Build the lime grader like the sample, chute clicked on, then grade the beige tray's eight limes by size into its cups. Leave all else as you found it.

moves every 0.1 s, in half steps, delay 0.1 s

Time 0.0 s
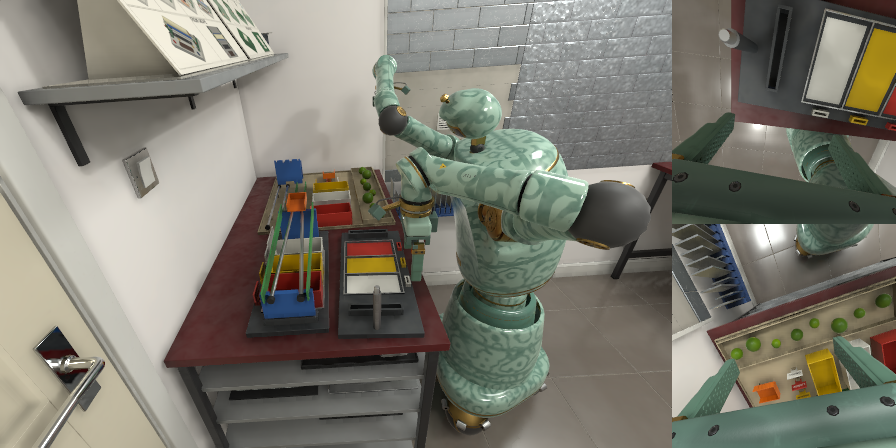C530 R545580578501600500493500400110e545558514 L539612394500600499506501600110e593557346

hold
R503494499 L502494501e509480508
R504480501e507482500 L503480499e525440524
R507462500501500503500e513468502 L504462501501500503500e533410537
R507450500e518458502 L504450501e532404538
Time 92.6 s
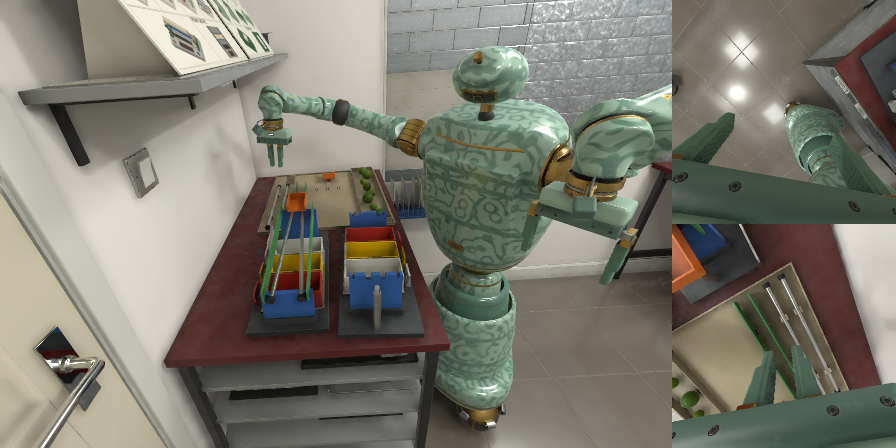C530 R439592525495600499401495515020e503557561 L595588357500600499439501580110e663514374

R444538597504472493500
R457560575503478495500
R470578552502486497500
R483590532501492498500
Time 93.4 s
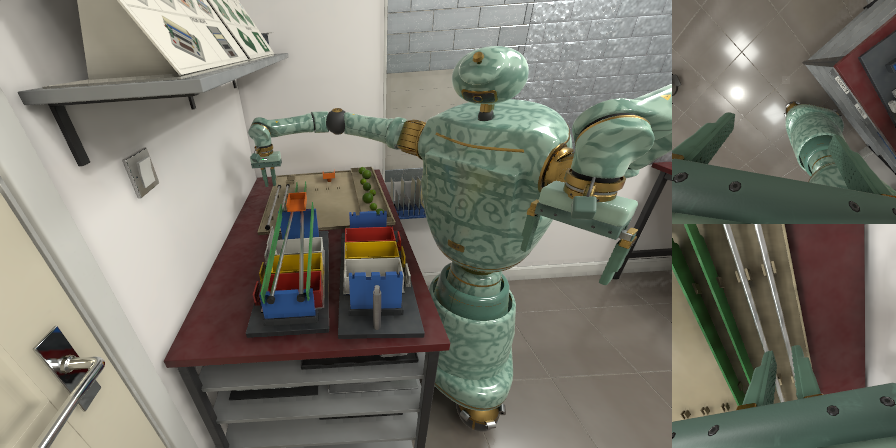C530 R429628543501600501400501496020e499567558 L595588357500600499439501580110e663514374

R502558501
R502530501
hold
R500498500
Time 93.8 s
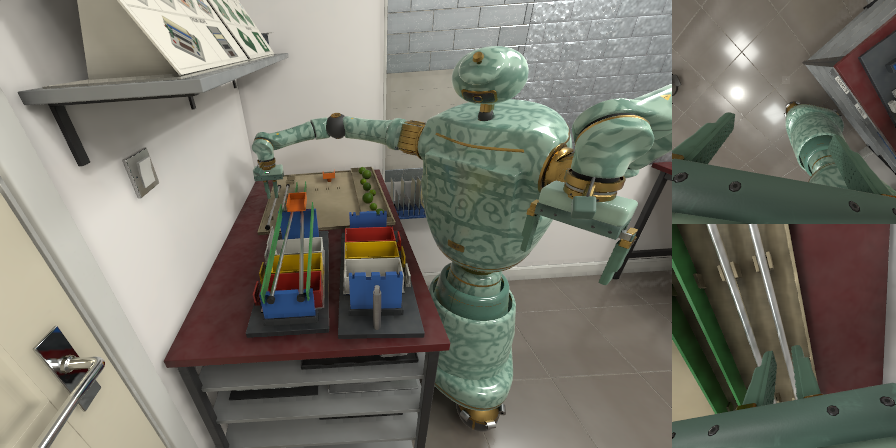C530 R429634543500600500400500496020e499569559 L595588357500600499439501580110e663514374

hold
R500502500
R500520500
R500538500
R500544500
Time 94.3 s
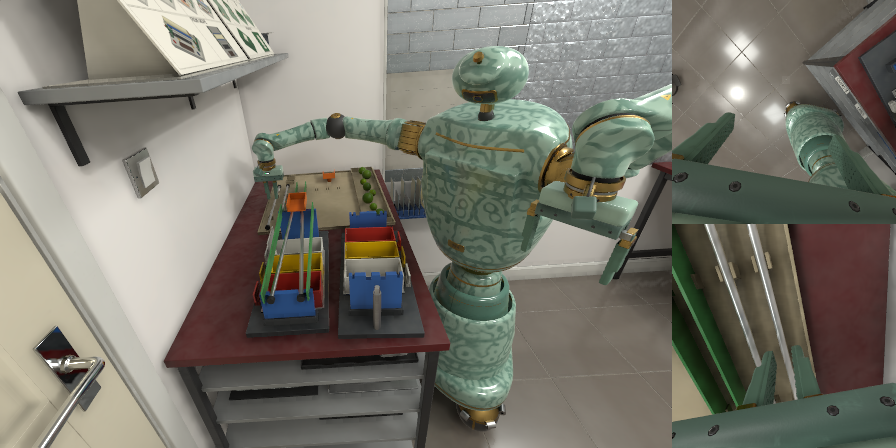C530 R429637543500600500400500496020e498570558 L595588357500600499439501580110e663514374

R500538500
R500520500
R502506501
R502500501
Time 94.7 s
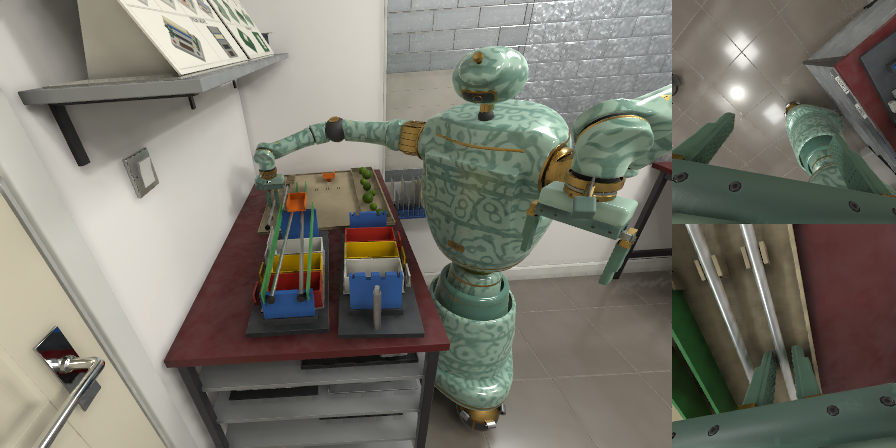C530 R428644543500600500400500496020e498572557 L595588357500600499439501580110e663514374

R502498501500500500480
hold
hold
hold
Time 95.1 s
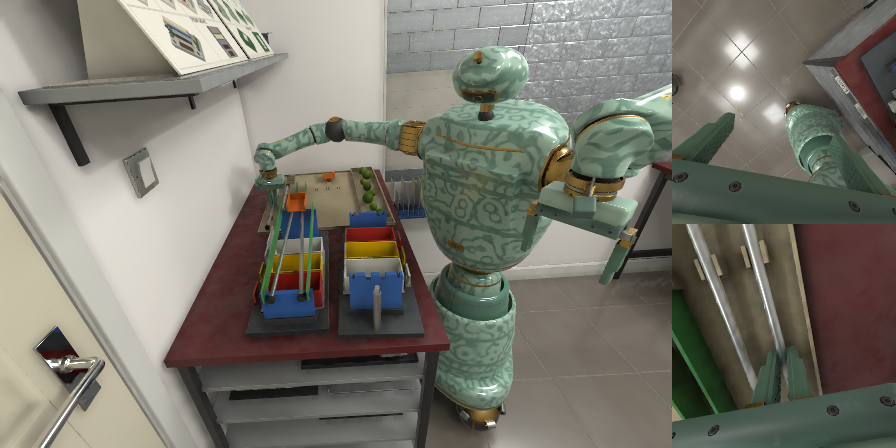C530 R429644543500600500400500496009e498572557 L595588357500600499439501580110e663514374

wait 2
R500472500
R500440500
R503408499
R504386498
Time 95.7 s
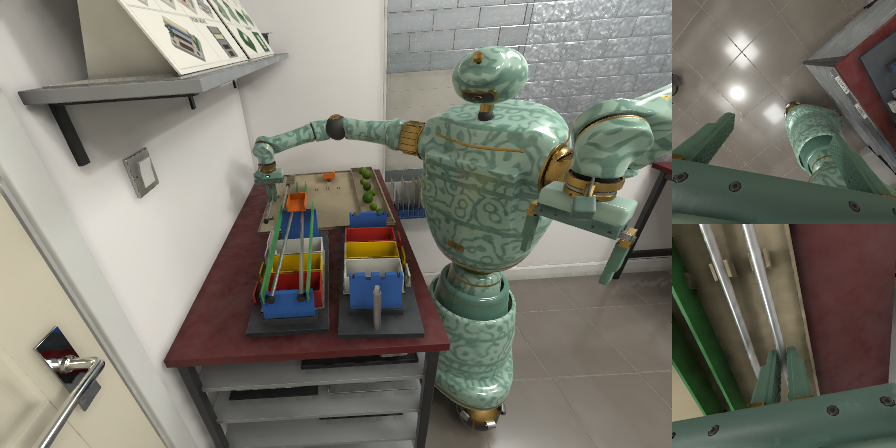C530 R429632543500600500400500496009e499569559 L594588357500600499439501580110e663514374

R506376494e504456501 Le501500498
R512378486
R529388464
R546406442
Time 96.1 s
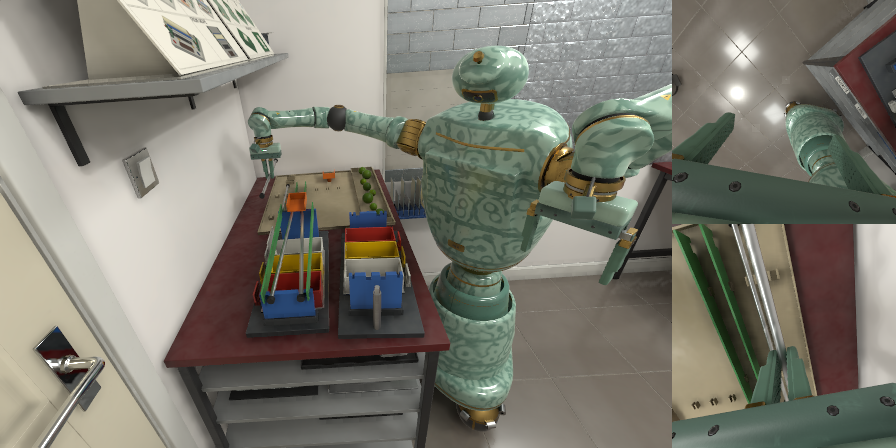C530 R432606539500600500400500496009e501561560 L595588357500600499439501580110e663514374

R561434420498500499500
R570460407497500498500
R576480402497500498500
R578492398497500498500
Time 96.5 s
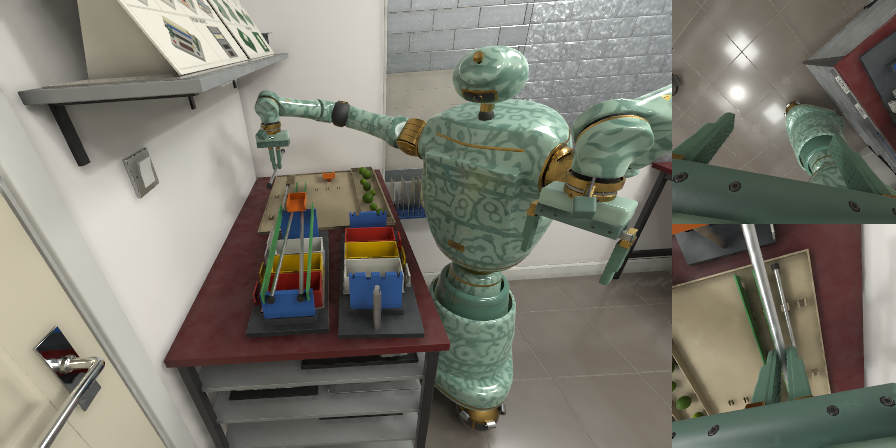C530 R448596517499600499400499497009e503559562 L595588357500600499439501580110e663514374

R579498397497500498500
R579498397497500498500
R579498397497500498500
R579498397496500499500e482480466
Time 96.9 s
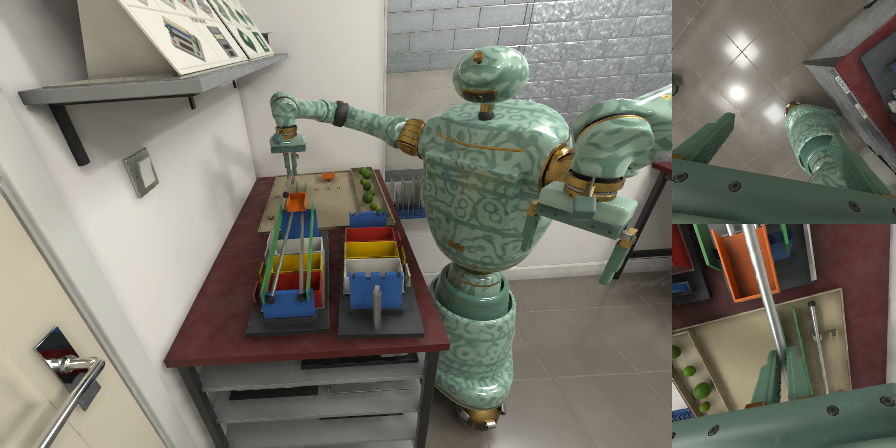C530 R463596498500600498400500497009e501558559 L595588357500600499439501580110e663514374

R578498398496500499500e481476461
R581496398
R581498398497500498500
R579498397
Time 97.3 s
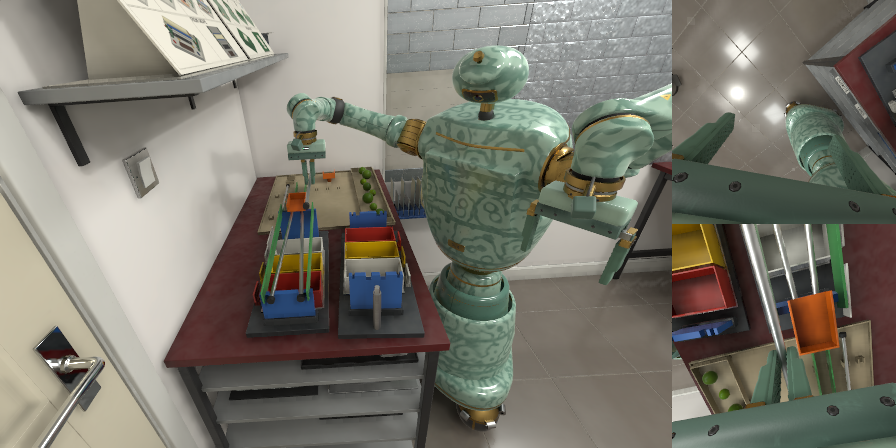C530 R482595473500600496400500498009e496552548 L595588357500600499439501580110e663514374

R579498397497500498500
R579498397496500499500
R579498397496500499500
R581502398497500498500e489482398
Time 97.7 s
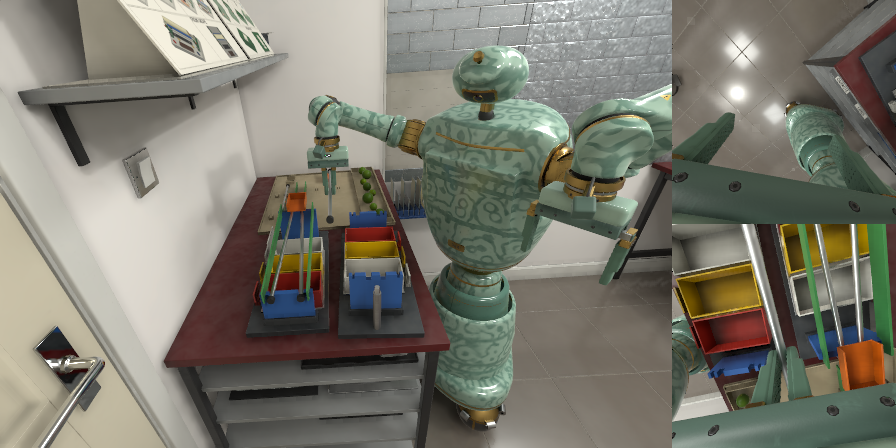C530 R497595453499600494400499498009e491548528 L595588357500600499439501580110e663514374

R576516402497500498500e493492399
R570534410497500498500e496508403
R553558432497500498500
R535574456
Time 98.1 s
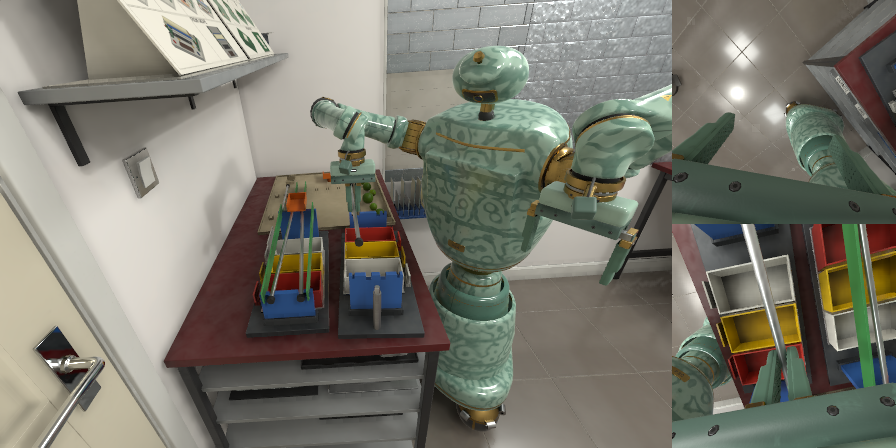C530 R512604433500600493400500499009e489549508 L595588357500600499439501580110e663514374

R519572479
R510556492
R506530499
R503510499
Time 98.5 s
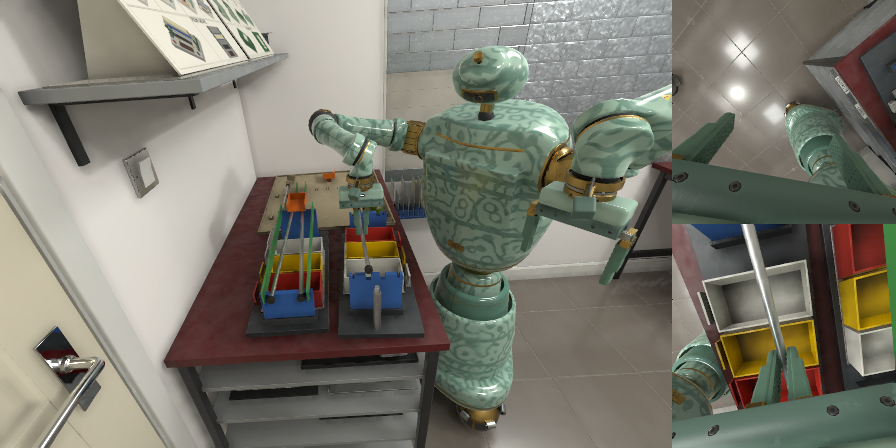C530 R513614431501600492400500498009e488556504 L594588357500600499439501580110e663514374

hold
hold
R502508501
R502516501
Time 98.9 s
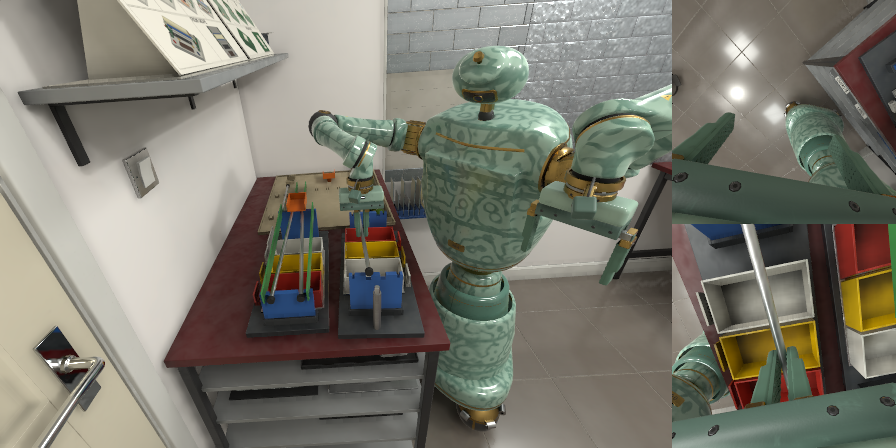C530 R513615431501600492400501498009e488556504 L595588357500600499439501580110e663514374

R501518503
R499518502
R500516500
R502514501
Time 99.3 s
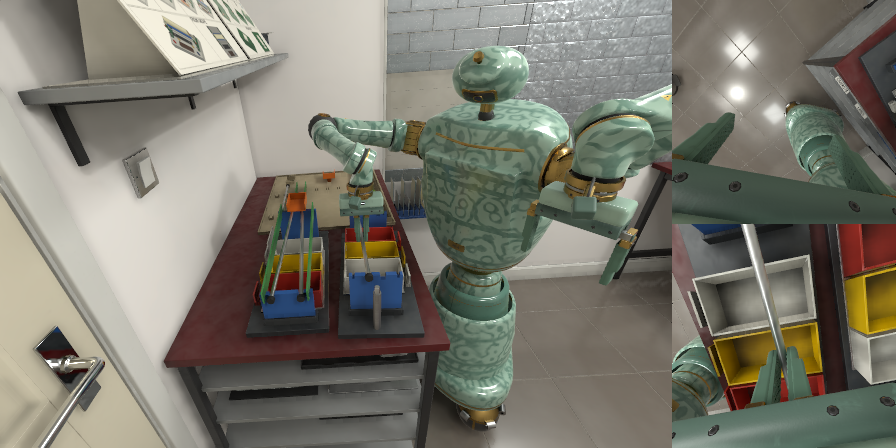C530 R513620431501600492400501498009e488559503 L595588357500600499439501580110e663514374

R502508501
hold
hold
R500500500500500500511
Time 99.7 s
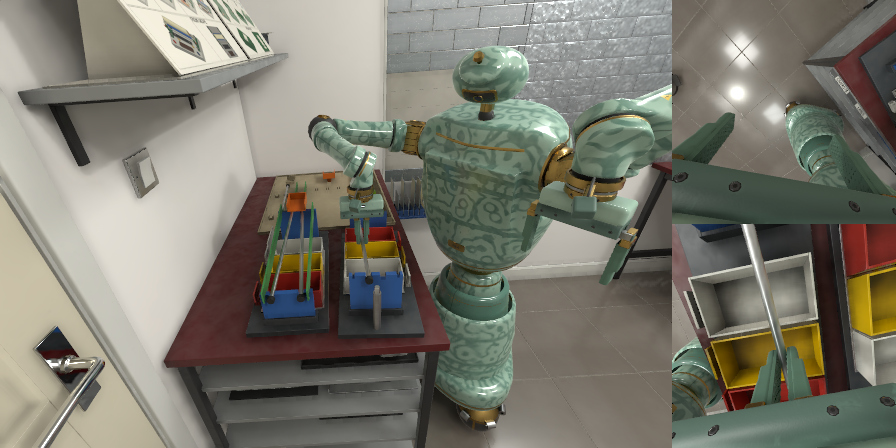C530 R513621431501600492400501498009e487559503 L595588357500600499439501580110e663514374

hold
hold
hold
R502484501
R502458501
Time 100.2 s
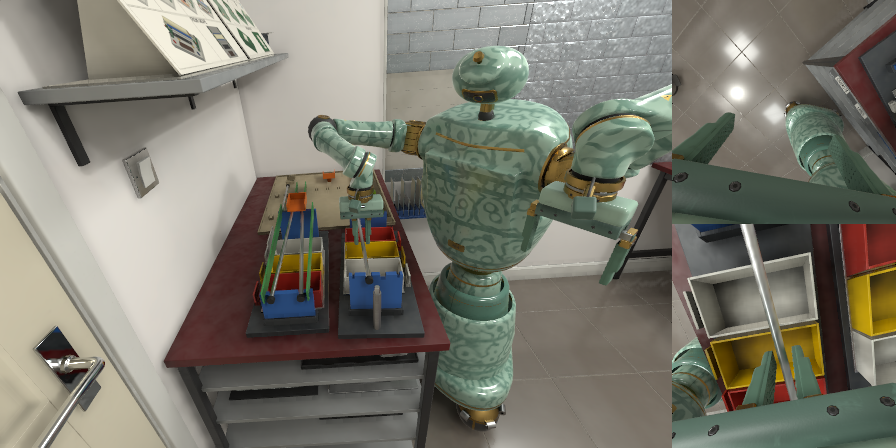C530 R513620431501600492400501498020e488559504 L595588357500600499439501580110e663514374

R495428511
R484404528
R467406553
R449434579
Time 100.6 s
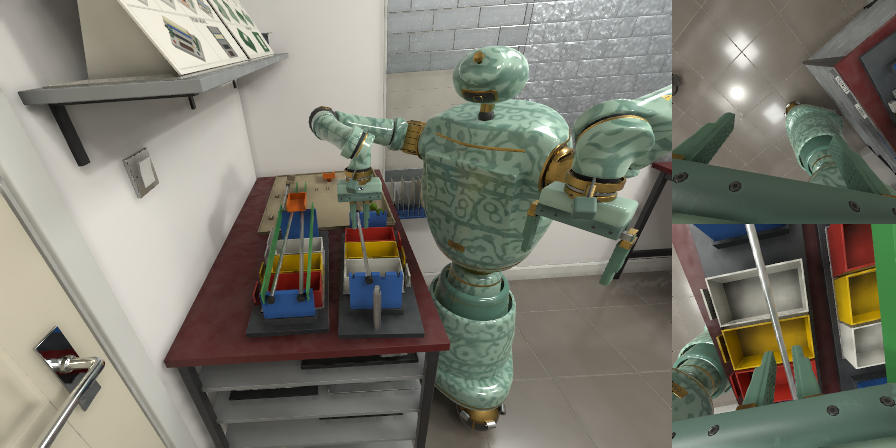C530 R511603435500600492400500498020e489550512 L595588357500600499439501580110e663514374

R436464599503500499500
R430490607504498501500
R428502611
R429504612504500501500
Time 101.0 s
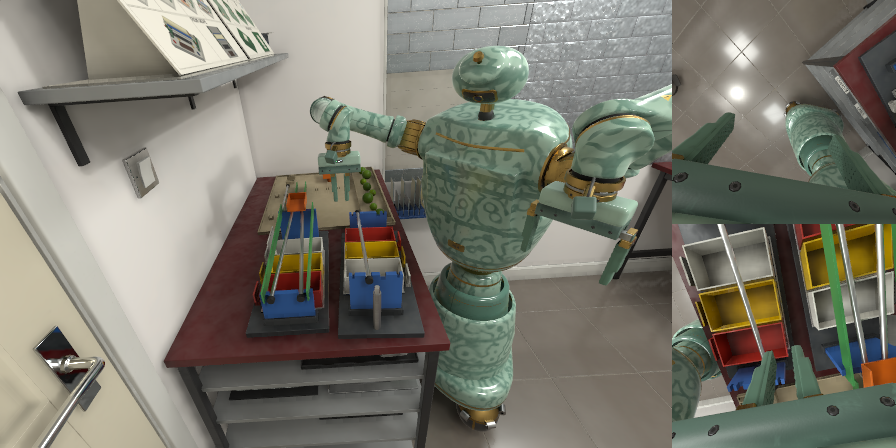C530 R494597460500600493400500497020e492551536 L595588357500600500439501580110e663514374

R431506610
R429506609504500501500
R427506608
R428506611504500501500
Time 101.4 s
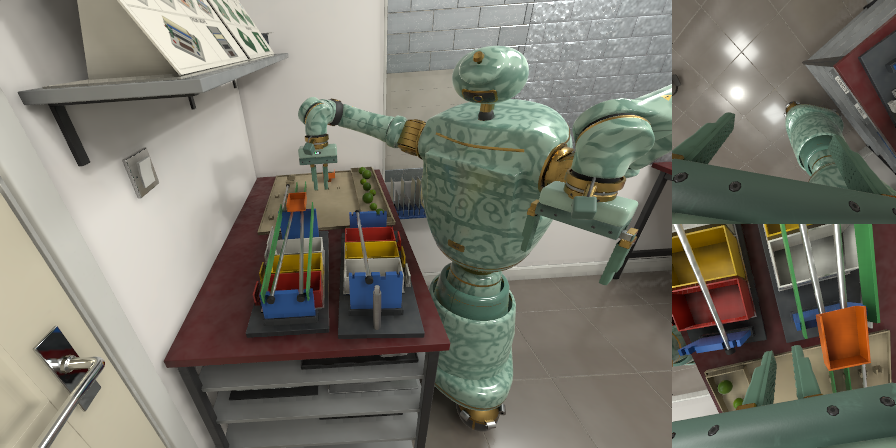C530 R479598483501600494400500498020e498557555 L595588357500600500439501580110e663514374

R428506611504498501500
R428506611506498502500
R428506611
R429506609504500501500
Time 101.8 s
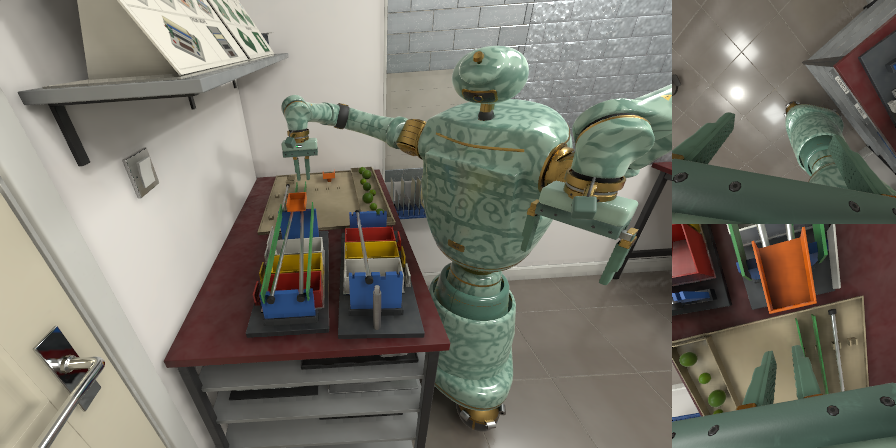C530 R465599504500600496400500497020e505563565 L595588357500600499439501580110e663514374

R429508609504500501500
R429512609506500502500
R432524604
R438546596504500501500
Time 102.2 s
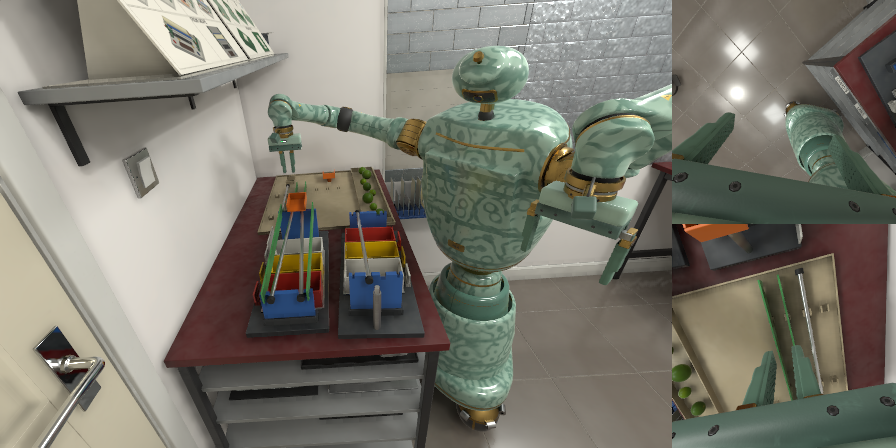C530 R449601527501600498400500496020e507566568 L595588357500600499439501580110e663514374

R450564577
R463578555
R477588535503500502500
R488596518
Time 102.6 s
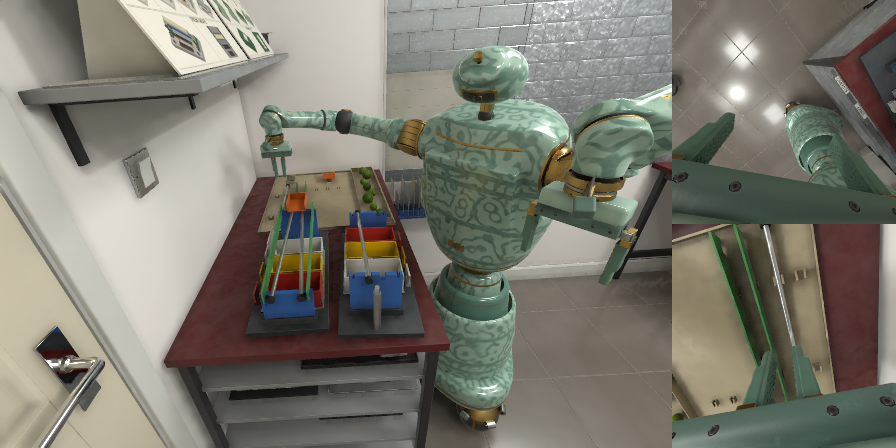C530 R439618542501600499400501496020e506569568 L595588357500600499439501580110e663514374

R496588509
R499570504
R501546503
R502520501
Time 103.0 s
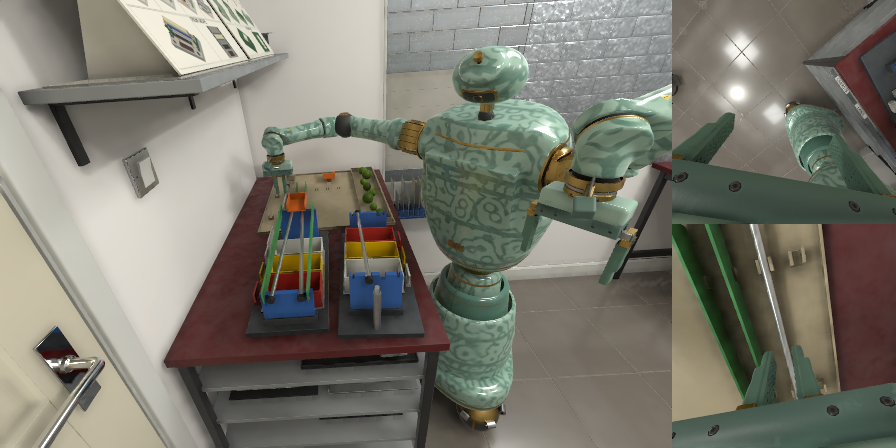C530 R438634544501600500400501496020e506571568 L595588357500600499439501580110e663514374

hold
hold
hold
R500520500
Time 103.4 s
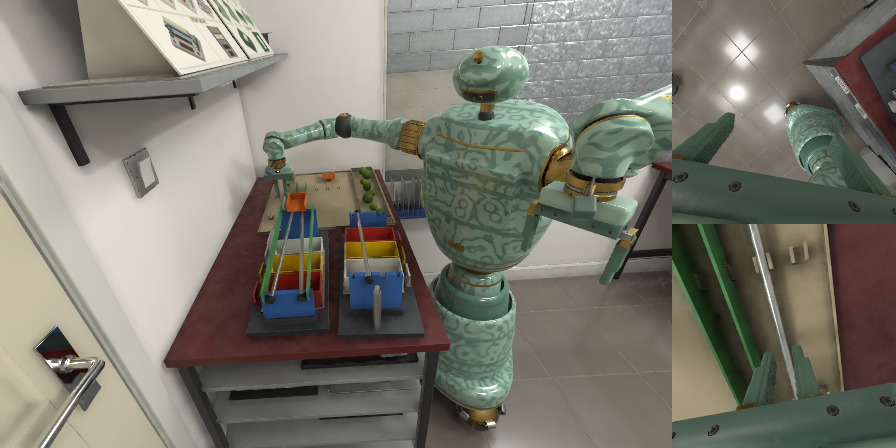C530 R438635544500600500400500496020e506572568 L595588357500600499439501580110e663514374

R500540500
R500546500
R500538500
R500520500
